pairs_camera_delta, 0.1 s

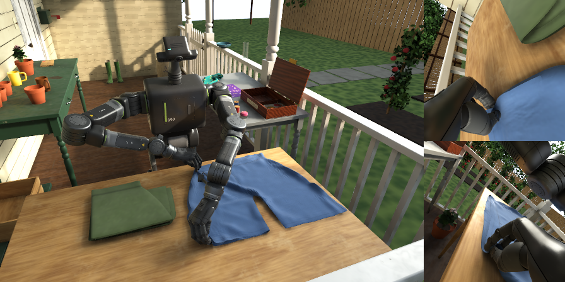R -82 121 1269, 33 77 54, 91 -41 2, 0, tips 15 54 119, 28 55 125, 2 59 126, -13 51 122, -28 52 109. L -25 327 922, 22 96 20, 80 -29 52, 0, tips 15 -45 121, 17 -57 125, 5 -57 125, -12 -52 122, -28 -54 109. Base. Camera 756, 0 -87 -50

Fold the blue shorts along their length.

R: position x=+0 y=+0 z=+0 rotation rx=+0.0 ry=+0.0 rz=-0.1 thumb thumb_x=+5 thumb_y=+23 thumb_z=-15 index index_x=-8 index_y=-18 index_z=-9 middle middle_x=+3 middle_y=-13 middle_z=-6 ring ring_x=+0 ring_y=+0 ring_z=+0 little little_x=+0 little_y=+0 little_z=+0 | L: position x=+0 y=+2 z=+2 rotation rx=+0.2 ry=+0.1 rz=-0.1 thumb thumb_x=+5 thumb_y=-29 thumb_z=-17 index index_x=+3 index_y=+21 index_z=-9 middle middle_x=+0 middle_y=+10 middle_z=-5 ring ring_x=+0 ring_y=+0 ring_z=+0 little little_x=+0 little_y=+0 little_z=+0 | base forward=+0 left=+0 turn_left=+0.0
